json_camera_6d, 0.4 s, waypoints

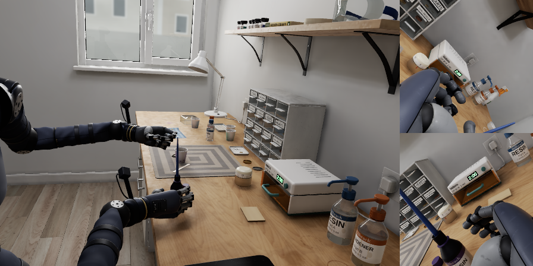R -77 174 929, 13 -4 99, 99 -4 -14, 64, tips 15 7 124, 21 86 126, 4 86 125, -13 87 121, -27 89 109. L -112 17 1014, 48 24 -84, -87 5 -48, 15, tips 17 -25 106, 17 -68 108, 7 -43 74, -10 -41 66, -21 -39 59. Camera 495, 7 -96 -28
{"right": {"position": [-0.077, 0.174, 0.929], "rotation": [-0.046, -0.998, -0.038, 0.990, -0.040, -0.136], "gripper": 0.064, "thumb": [0.015, 0.007, 0.124], "index": [0.021, 0.086, 0.126], "middle": [0.004, 0.086, 0.125], "ring": [-0.013, 0.087, 0.121], "little": [-0.027, 0.089, 0.109]}, "left": {"position": [-0.112, 0.017, 1.014], "rotation": [0.073, -0.969, -0.238, -0.873, 0.053, -0.484], "gripper": 0.015, "thumb": [0.017, -0.025, 0.106], "index": [0.017, -0.068, 0.108], "middle": [0.007, -0.043, 0.074], "ring": [-0.010, -0.041, 0.066], "little": [-0.021, -0.039, 0.059]}}

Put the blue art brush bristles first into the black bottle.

{"right": {"position": [-0.083, 0.151, 0.867], "rotation": [-0.046, -0.998, -0.040, 0.990, -0.041, -0.135], "gripper": 0.064, "thumb": [0.015, 0.007, 0.125], "index": [0.021, 0.086, 0.126], "middle": [0.004, 0.086, 0.125], "ring": [-0.013, 0.087, 0.121], "little": [-0.027, 0.089, 0.109]}, "left": {"position": [-0.112, 0.017, 1.013], "rotation": [0.072, -0.969, -0.238, -0.873, 0.054, -0.484], "gripper": 0.016, "thumb": [0.017, -0.026, 0.106], "index": [0.017, -0.068, 0.108], "middle": [0.007, -0.043, 0.075], "ring": [-0.010, -0.041, 0.066], "little": [-0.021, -0.039, 0.059]}}
